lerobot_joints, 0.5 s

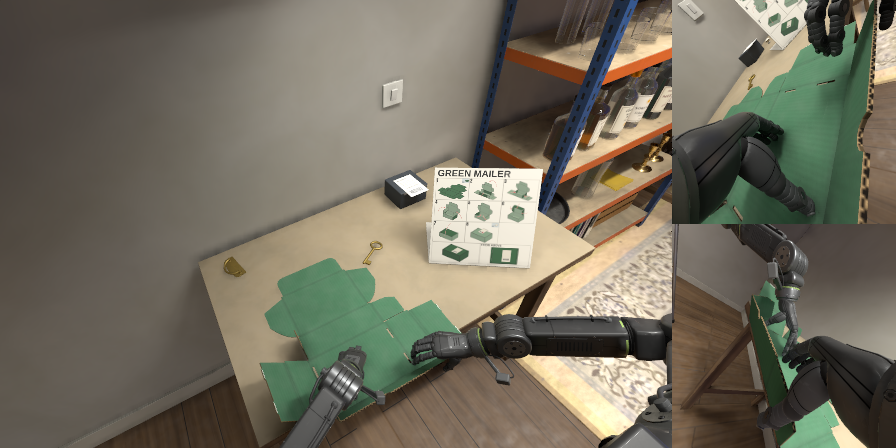R joints 24 67 -58 120 69 -17 -16, 416 -149 827, 21 31 -93, 53 76 37, 70, tips 13 -2 105, 18 80 105, 3 81 105, -10 81 102, -23 80 90. L joints 46 29 -71 100 35 -57 27, 494 7 794, 2 -1 -100, -75 66 -2, 81, tips 13 11 103, 18 -89 104, 3 -89 105, -11 -90 102, -23 -86 87. Torso joints 712. Base. Camera 145 184 1672, 67 -30 -68, -47 -88 -8
{"right_j1.pos": 23.9, "right_j2.pos": 66.6, "right_j3.pos": -57.6, "right_j4.pos": 119.6, "right_j5.pos": 69.3, "right_j6.pos": -17.3, "right_j7.pos": -16.3, "right_grip.pos": 87, "right_thumb_x.pos": 12.7, "right_thumb_y.pos": -2.0, "right_thumb_z.pos": 104.7, "right_index_x.pos": 17.6, "right_index_y.pos": 80.5, "right_index_z.pos": 105.4, "right_middle_x.pos": 3.2, "right_middle_y.pos": 80.5, "right_middle_z.pos": 105.2, "right_ring_x.pos": -10.4, "right_ring_y.pos": 81.2, "right_ring_z.pos": 102.2, "right_little_x.pos": -23.5, "right_little_y.pos": 80.3, "right_little_z.pos": 89.7, "left_j1.pos": 45.6, "left_j2.pos": 28.9, "left_j3.pos": -70.6, "left_j4.pos": 100.1, "left_j5.pos": 35.2, "left_j6.pos": -56.9, "left_j7.pos": 27.2, "left_grip.pos": 100, "left_thumb_x.pos": 12.8, "left_thumb_y.pos": 10.7, "left_thumb_z.pos": 103.1, "left_index_x.pos": 17.9, "left_index_y.pos": -89.2, "left_index_z.pos": 104.2, "left_middle_x.pos": 3.2, "left_middle_y.pos": -88.7, "left_middle_z.pos": 105.3, "left_ring_x.pos": -10.5, "left_ring_y.pos": -90.0, "left_ring_z.pos": 102.4, "left_little_x.pos": -23.0, "left_little_y.pos": -85.8, "left_little_z.pos": 86.9, "t1.pos": 712.5, "forward.pos": 0.0, "left.pos": 0.0, "turn_left.pos": 0.0}

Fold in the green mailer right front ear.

{"right_j1.pos": 37.6, "right_j2.pos": 56.4, "right_j3.pos": -59.6, "right_j4.pos": 108.5, "right_j5.pos": 88.4, "right_j6.pos": -29.2, "right_j7.pos": -33.5, "right_grip.pos": 87, "right_thumb_x.pos": 13.1, "right_thumb_y.pos": -2.9, "right_thumb_z.pos": 104.7, "right_index_x.pos": 17.6, "right_index_y.pos": 79.5, "right_index_z.pos": 105.4, "right_middle_x.pos": 3.2, "right_middle_y.pos": 79.6, "right_middle_z.pos": 105.2, "right_ring_x.pos": -10.5, "right_ring_y.pos": 80.1, "right_ring_z.pos": 102.2, "right_little_x.pos": -23.6, "right_little_y.pos": 80.4, "right_little_z.pos": 89.4, "left_j1.pos": 46.0, "left_j2.pos": 28.1, "left_j3.pos": -71.2, "left_j4.pos": 98.2, "left_j5.pos": 36.9, "left_j6.pos": -57.6, "left_j7.pos": 26.2, "left_grip.pos": 100, "left_thumb_x.pos": 12.3, "left_thumb_y.pos": 10.3, "left_thumb_z.pos": 103.2, "left_index_x.pos": 17.8, "left_index_y.pos": -89.2, "left_index_z.pos": 104.3, "left_middle_x.pos": 4.1, "left_middle_y.pos": -91.9, "left_middle_z.pos": 106.9, "left_ring_x.pos": -10.5, "left_ring_y.pos": -90.0, "left_ring_z.pos": 102.5, "left_little_x.pos": -23.5, "left_little_y.pos": -88.0, "left_little_z.pos": 85.4, "t1.pos": 711.8, "forward.pos": 0.0, "left.pos": 0.0, "turn_left.pos": 0.0}
